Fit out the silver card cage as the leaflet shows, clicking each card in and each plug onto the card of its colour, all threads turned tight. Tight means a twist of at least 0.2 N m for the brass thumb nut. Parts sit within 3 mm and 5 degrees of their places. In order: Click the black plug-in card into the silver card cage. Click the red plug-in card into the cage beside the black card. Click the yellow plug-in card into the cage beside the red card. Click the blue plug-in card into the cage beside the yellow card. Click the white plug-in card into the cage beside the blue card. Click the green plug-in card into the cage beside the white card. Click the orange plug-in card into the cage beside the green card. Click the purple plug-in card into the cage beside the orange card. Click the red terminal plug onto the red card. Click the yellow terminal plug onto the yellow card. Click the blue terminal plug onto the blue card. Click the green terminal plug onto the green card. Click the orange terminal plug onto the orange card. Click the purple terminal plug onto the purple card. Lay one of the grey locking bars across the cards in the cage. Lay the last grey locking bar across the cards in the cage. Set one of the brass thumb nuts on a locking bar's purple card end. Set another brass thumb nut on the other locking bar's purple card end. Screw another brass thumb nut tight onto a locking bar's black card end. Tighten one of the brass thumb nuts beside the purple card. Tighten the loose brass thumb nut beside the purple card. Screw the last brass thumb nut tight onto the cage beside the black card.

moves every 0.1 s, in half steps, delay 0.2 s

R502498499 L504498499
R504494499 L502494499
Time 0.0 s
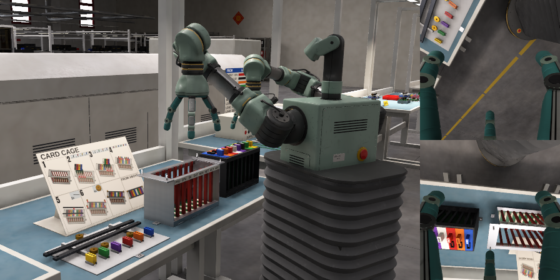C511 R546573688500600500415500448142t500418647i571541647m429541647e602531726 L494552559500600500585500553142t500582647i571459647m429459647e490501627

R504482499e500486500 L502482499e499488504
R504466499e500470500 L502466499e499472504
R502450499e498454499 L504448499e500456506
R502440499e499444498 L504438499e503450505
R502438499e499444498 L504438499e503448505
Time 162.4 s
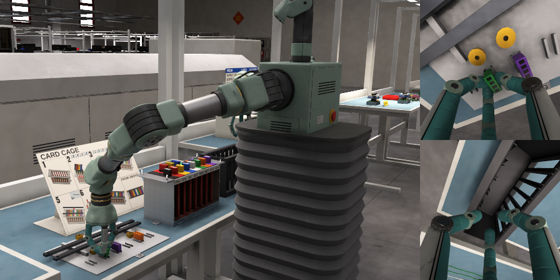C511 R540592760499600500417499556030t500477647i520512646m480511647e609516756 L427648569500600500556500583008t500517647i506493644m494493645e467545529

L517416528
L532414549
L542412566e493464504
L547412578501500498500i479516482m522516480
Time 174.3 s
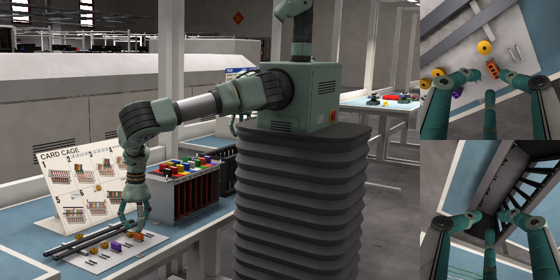C511 R540592760499600500417499557030t500477647i520512646m480511647e609516756 L448640599500600500557500582034t500525646i521488646m478488647e462545540

L504504501500498500500
L503512503
L503524503498498499500
L502530501
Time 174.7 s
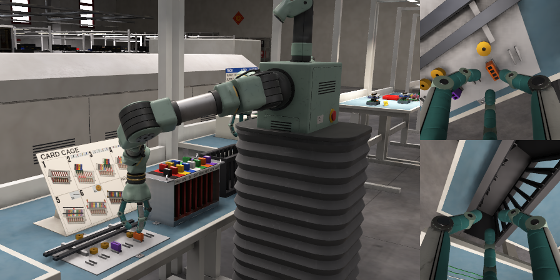C511 R540592760499600500417499556030t500477647i520512646m480511647e609516756 L448642600500600500556500583034t500525646i521488646m478488647e462546540

L502528499
L502522499
L502514501502500501500
L502510499
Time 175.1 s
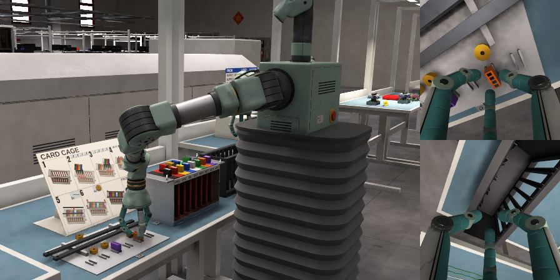C511 R540592760499600500417499556030t500477647i520512646m480511647e609516756 L449647600501600499556500583034t500525646i521488646m478488647e461549542

hold
hold
hold
Lt500496500i497502500m504502500
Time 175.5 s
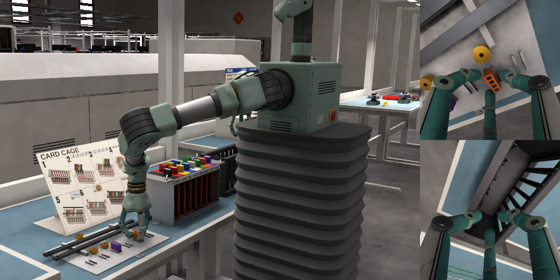C511 R540592760499600500417499556030t500477647i520512646m480511647e609516756 L449649600501600500556500583034t500525646i521488646m478488647e462550543

Lt500495500i496502500
Lm504502500
Lt500495500i496502500m504502500
Lt500495500i496502500m504502500
Lt500495500i496502500m504503500
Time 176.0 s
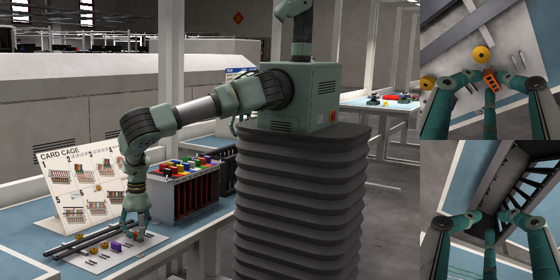C511 R540592760499600500417499556030t500477647i520512646m480511647e609516756 L449649600501600500556500583023t500519647i517490646m483490647e462550543

Lt500501500i496503500m500501500
Li495503500
Li495504499
Lt500494497i495503497m506504497
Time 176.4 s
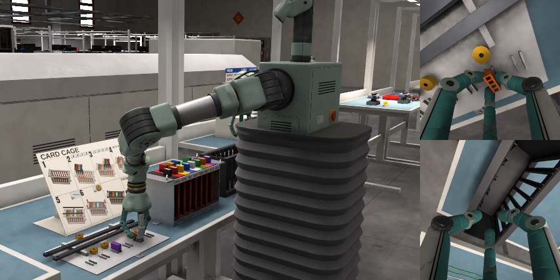C511 R540592760499600500417499556030t500477647i520512646m480511647e609516756 L449648600501600500556500583021t500519647i514491647m484491647e462550543

Lt500484493i486509491m518510491
Lt500476488i478514483m526515483
Lt500475486i477516481m524515482
Lt500475486i483516485m516515486
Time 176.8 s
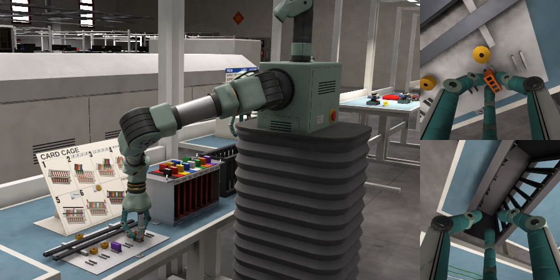C511 R540592760499600500417499556030t500477647i520512646m480511647e609516756 L449649600501600500556500583009t500517646i506493644m493493644e462550543

Lm514516487
L501494498t500476487i484517486
L501484498i485518486m513517488
L500460500
L502434501
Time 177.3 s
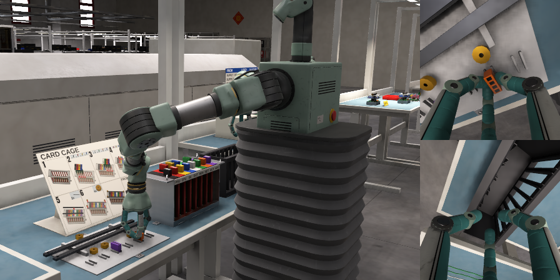C511 R540592760499600500417499556030t500477647i520512646m480511647e609516756 L449648600501600500556500583008t500517646i506493643m494493643e462549542

L503410505t500476486i486518486m512518487
L506396510
L505384518i487519487m512518488
L507378521
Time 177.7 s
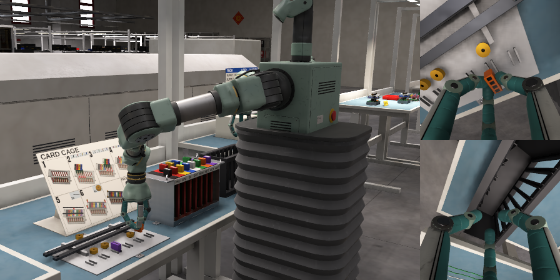C511 R540592760499600500417499556030t500477647i520512646m480511647e609516756 L449636600500600500556500583008t500517646i506493643m494493643e461542539

L509378527501500498500i488519487m511518488
L512386532
L517398542t500475485i489519488m510519489
L523414552
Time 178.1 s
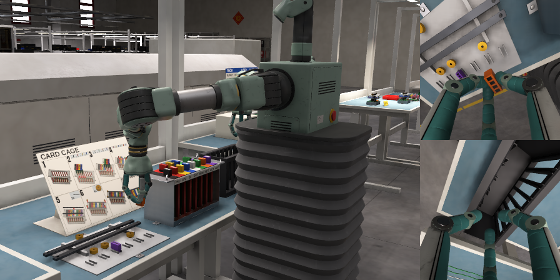C511 R540592760499600500417499557030t500477647i520512646m480511647e609516756 L450614605501600500556499583007t500517646i506493643m494493643e461532538

L527432566502500499500m509519489
L534448578
L540466592i490520489m508519490e474484592
L546480602
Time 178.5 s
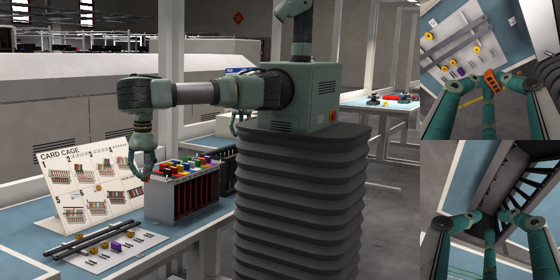C511 R540592760499600500417499556030t500477647i520512646m480511647e609516756 L454599615501600501556498583007t500517646i506493643m494493643e457527547

L548492609t500474485i491520489m507520490
L551498614
L553500615502500499500t500474484i492520489m507520490
L553500615
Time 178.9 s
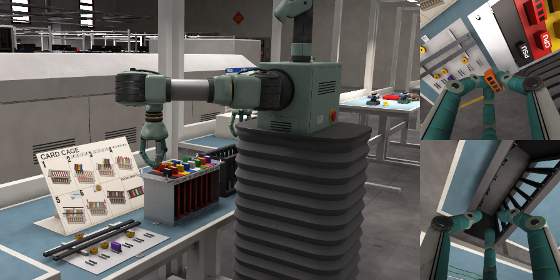C511 R540592760499600500417499556030t500477647i520512646m480511647e609516756 L463596637501600501556498583007t500518646i505494644m493494643e453526567

L551498614i493520489m506520490
L551498614
L551498614
L551500612
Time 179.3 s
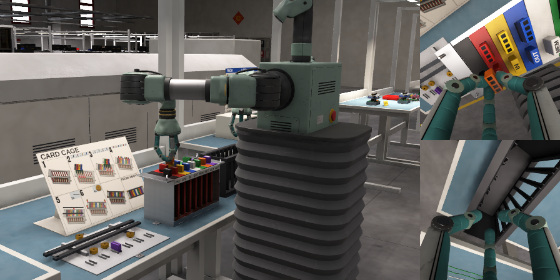C511 R540592760499600500417499556030t500477647i520512646m480511647e610516756 L471596656502600501556498583007t500518646i506494644m493494643e454527590

L551500612502500499500
L551500612
L551498612
L547498605504502501500
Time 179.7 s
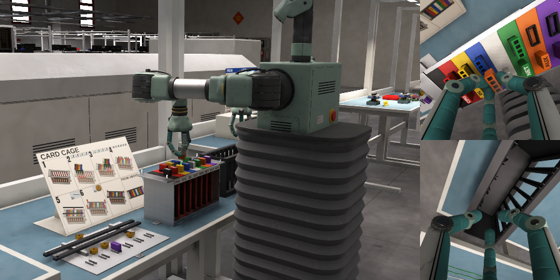C511 R540592761499600500417499557030t500477647i520512646m480511647e610516756 L481597678503600502556497583007t500518646i506494644m493494643e460529612

L532498569t500472484i493520490m506519491
L516498532
L503496503
hold
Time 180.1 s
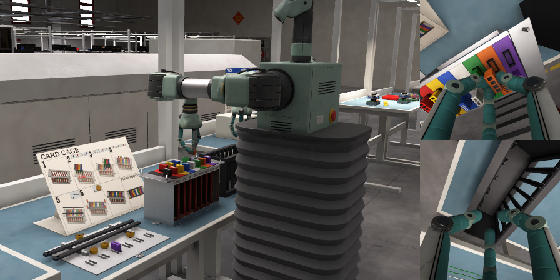C511 R541593761499600500417499557030t500477647i520512646m480511647e610516756 L488597695502600502557497582007t500518646i506494644m493494644e468529626

hold
hold
hold
L500502494498502499500
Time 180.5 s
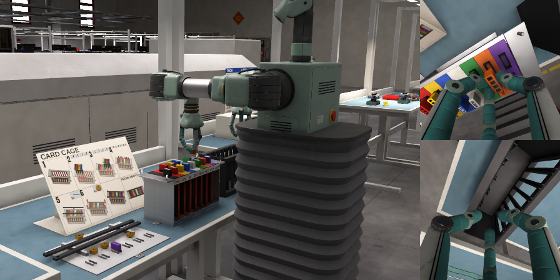C511 R540592760499600500417499556030t500477647i520512646m480511647e610516756 L488597695502600503557496582007t500518646i506494644m493494644e468529626

L497506489
L497514489498502499500
L498522491t500472483m505519492
L500526494
